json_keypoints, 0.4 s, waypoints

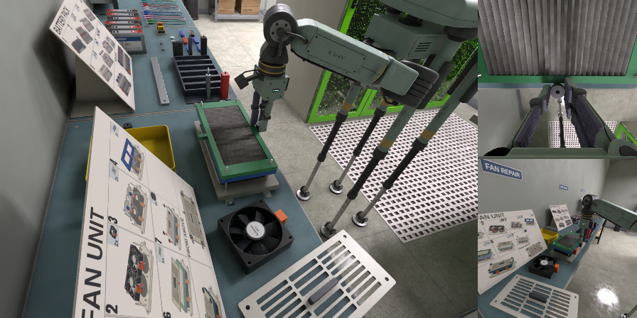R 743 186 107, 0 0 -100, 0 -100 0, 24. Base. Camera 1015 690 513, -29 -65 -70, -94 31 9
{"arm": {"points": [742.6, 185.8, 227.0, 742.9, 207.7, 107.0, 742.8, 163.8, 107.0]}, "base": [0.0, 0.0, 0.000]}

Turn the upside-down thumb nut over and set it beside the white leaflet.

{"arm": {"points": [734.7, 185.7, 249.7, 735.1, 203.2, 129.6, 735.0, 167.9, 129.7]}}
